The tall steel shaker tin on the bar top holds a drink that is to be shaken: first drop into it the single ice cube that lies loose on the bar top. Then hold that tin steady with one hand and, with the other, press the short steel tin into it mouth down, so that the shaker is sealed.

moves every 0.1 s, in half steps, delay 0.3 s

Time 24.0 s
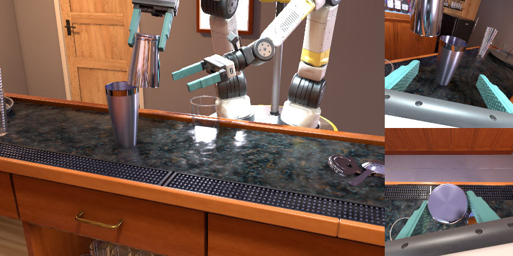C522 R470550508482580443402489514067e522530619 L490581540411524460459498591110e609521613

R473526526499508503500 L448512476497498502500
R492520511 L473504485
hold
R504498503
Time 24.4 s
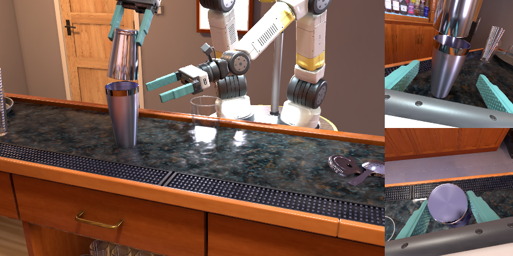C522 R455548522475579444404488526067e521526627 L471587534412522458457499590110e594526601

R504498503 L503498501
hold
hold
hold
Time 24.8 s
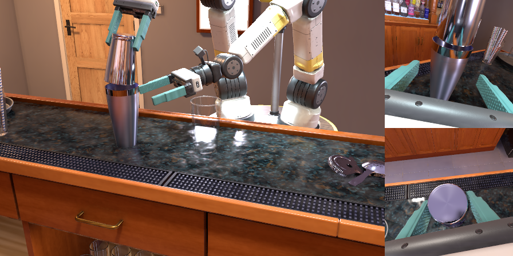C522 R452552524473579445405487528067e521525629 L465589532412521457457500590110e590528599

R507496501 L505496502
hold
R505498502
hold
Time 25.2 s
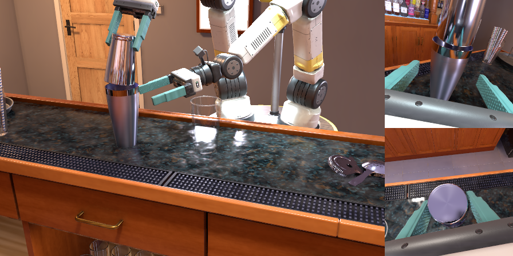C522 R452552524473579445405487528067e521525629 L465589532412521457456500590110e590528599

hold
L482504492
L462508482e454518484
R503498501500502500500 L450512476e439522489
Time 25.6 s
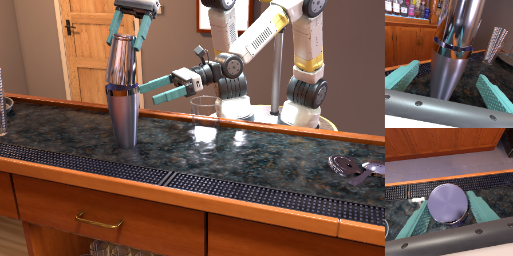C522 R453552524473579445405487528067e521525629 L466588531412521457456500590110e591528599

L444510474e438526484
L443512472e442532478
L446512473e442532482
L454510480
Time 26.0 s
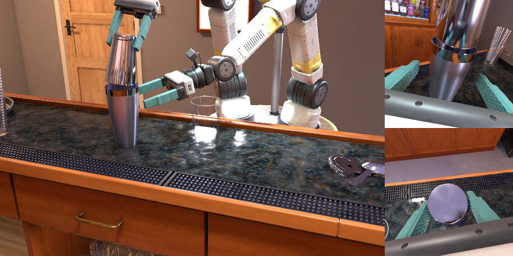C522 R453552524473579445405487528067e521525629 L458590528412521458457500590110e583531597

L469506485
L486502492
hold
hold
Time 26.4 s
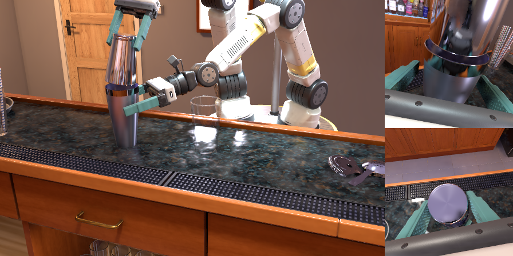C522 R453552524473579445405487529067e521525629 L446593522412521458457500590110e571537593

hold
L504498503500500500460
L504498503500500500460
L503498501500500500460
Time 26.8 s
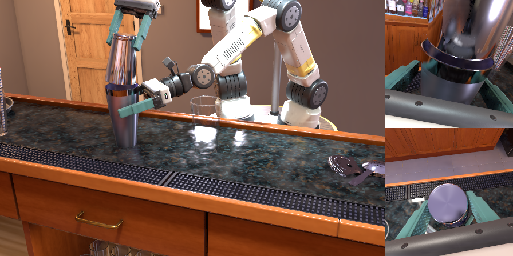C522 R453552524473579445405487529067e521525629 L444594520412521457456500590110e569538593

hold
hold
L502498503499500503460
L504498503499500503490
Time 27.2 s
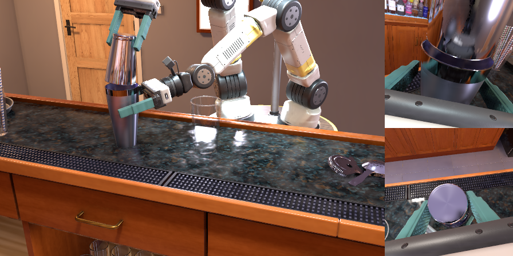C522 R453552524473579445405487529067e521525629 L444594520412521457456500590110e569538593

L502498503500500500490
L501498502500500500490
hold
hold
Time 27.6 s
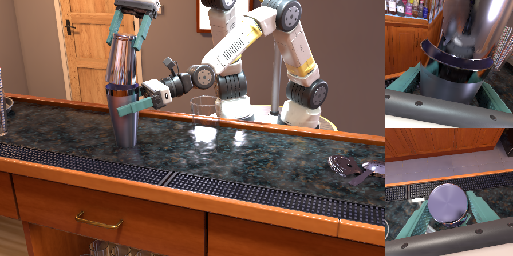C522 R453552524473579445405487529067e521525629 L444594520412520457457500590087e569538593

hold
hold
hold
R504500503
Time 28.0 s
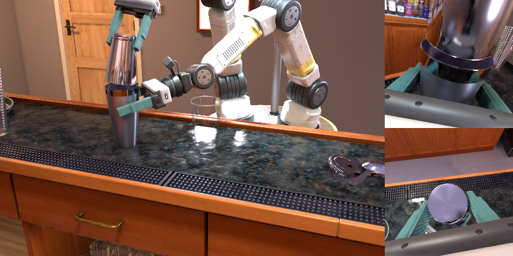C522 R453552524473579445405487529067e521525629 L444594520412521457456501590087e569538593

R504506503
R504508503
R505508504
R507506505
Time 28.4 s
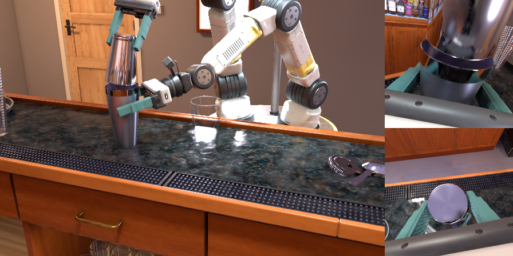C522 R453552524473579445405487529067e521525629 L444594520412521457456501590087e569538593

R510504506
R510504506
R507506505
R504508503
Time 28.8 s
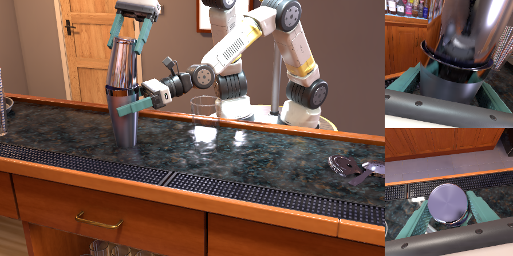C522 R453554524473579445405487529067e522525631 L444594520412521457456501590087e569538593

R501508502
R501508502501500497500
R500508500503500496500
R497506499502500495500
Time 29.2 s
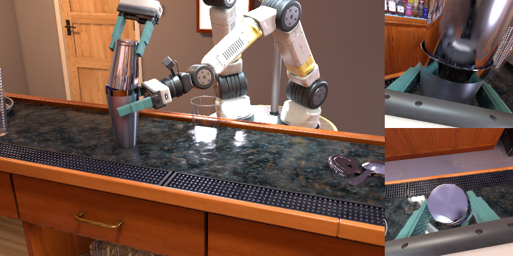C522 R454556524473579445405487529067e523524632 L444594520412521457456501590087e569538593

R497506499502498495500
R497506499503500494500
R497504499503500494500
R497506499502500495500
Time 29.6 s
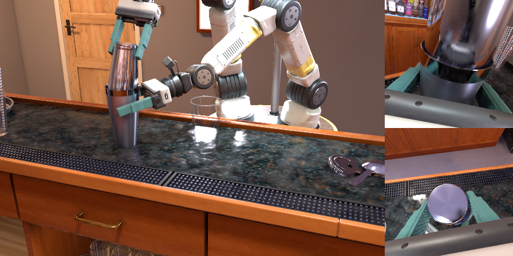C522 R453558524475580446405490529067e522525630 L444594520412521457456501590087e569538593

R496506500502500495500
R497506499503500494500
R497506499503500494500
R497508499504500495500
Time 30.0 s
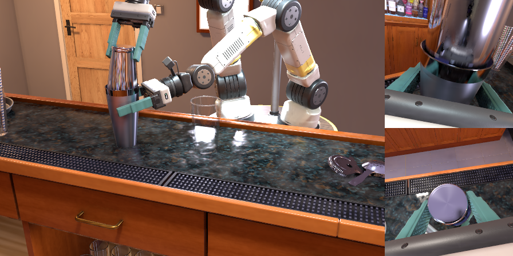C522 R452560523479583448404494528067e519527626 L444594520412521457456501590087e569538593

R498506501502500495500
R497506499502500495500
R500506500503500496500
R503506501
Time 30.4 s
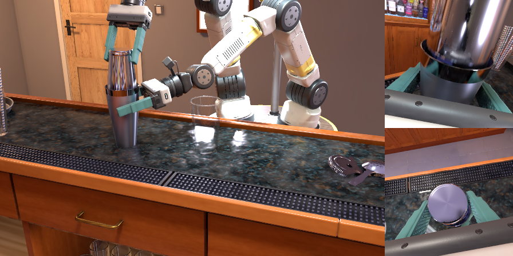C522 R451562523483585450404497528067e517529622 L444594520412521457456501590087e569538593

R504504503 L504498503
R504504503
hold
R504500503
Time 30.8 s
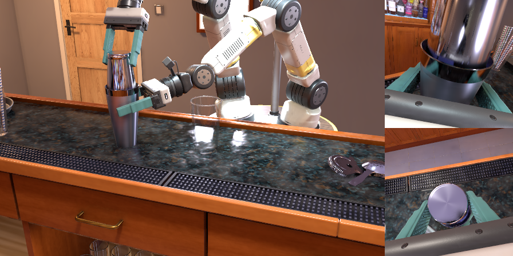C522 R450564522486586451404500528067e515531620 L444594520412521457456501590087e569538593

hold
hold
R503500501
R503504501
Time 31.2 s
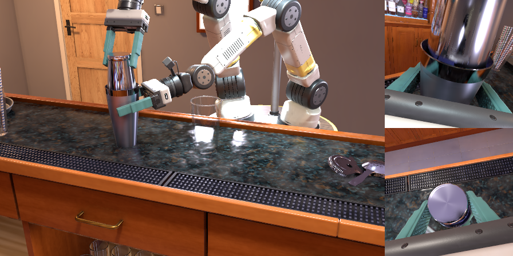C522 R450565522486586451404500528067e515530620 L444594520412520457457501590087e569538593

R503508501
R503514501
R503518501
R503524501
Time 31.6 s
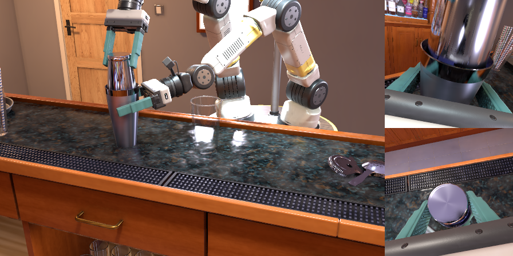C522 R450565522486586451404500528067e515530620 L444594520412521457457501590087e569538593

R503528501
R503532501
R502538499
R503498501500500500500 L501498502500500500500
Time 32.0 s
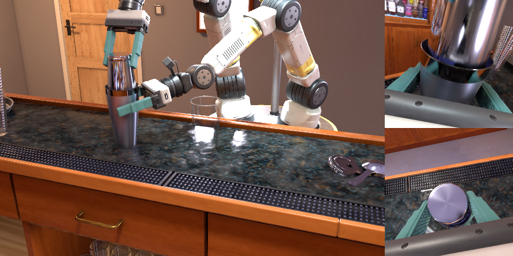C522 R450565522485585450404500528067e516530622 L444594521412520457457501590087e569538593

R503498501504500500500
hold
hold
hold
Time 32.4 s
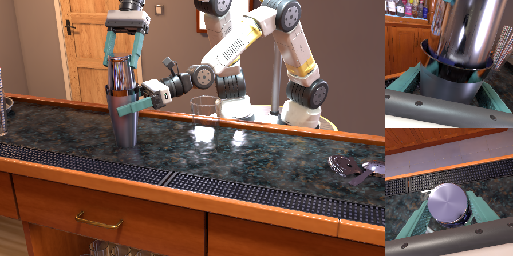C522 R450565522485585449404500528067e516529622 L444594521412520457457501590087e569538593

hold
R504496503502500499500
R504492503
hold
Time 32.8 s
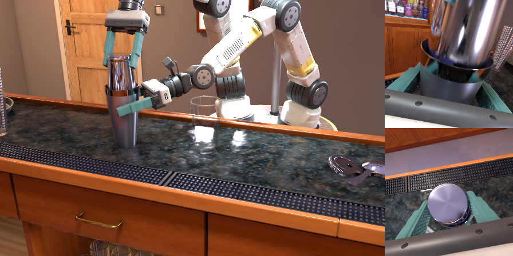C522 R450565522485585450404500528067e516530621 L443594520412520457457501590087e569538593

hold
R505492502 L504500503
hold
hold
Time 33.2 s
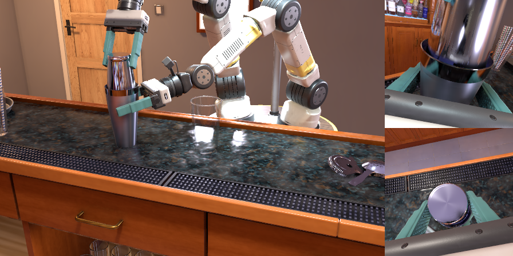C522 R450565522486586451404500528067e515530620 L443594520412521457457501590087e569538593

hold
L504498503500500500500
hold
hold
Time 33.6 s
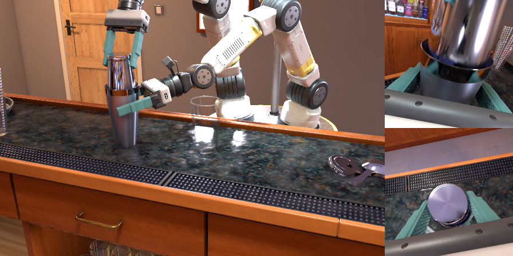C522 R450565522486586451404500528067e515530620 L443594520412521457457500590087e569538593

hold
L504498503
hold
hold
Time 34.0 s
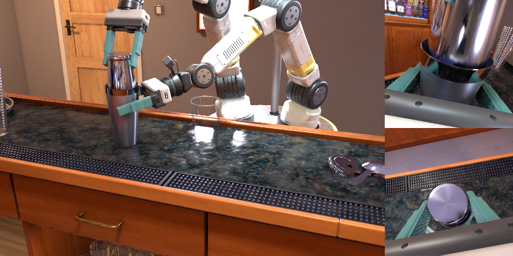C522 R450565522486586451404500528067e515531620 L444593521412521457457500590087e569538593

hold
hold
R504500503500500500532 L503498501500500500523
R504502503
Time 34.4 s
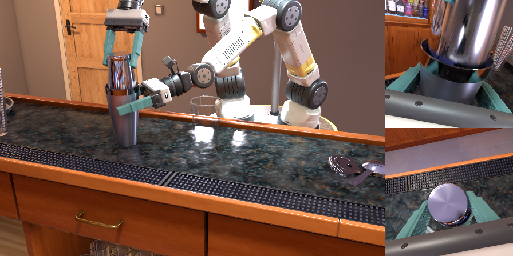C522 R450565522486586451404500528067e515531620 L444593521412521457457500590087e569538593

R504502503
hold
hold
hold
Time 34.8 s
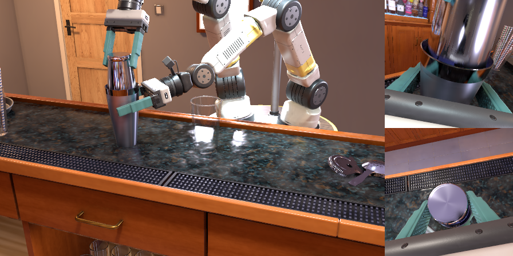C522 R450565522486586451404500528067e515531620 L444594520412521457457500590087e569538593

hold
R505498504 L505498504
R509486516 L520494512498500501500
R514470529 L539488520
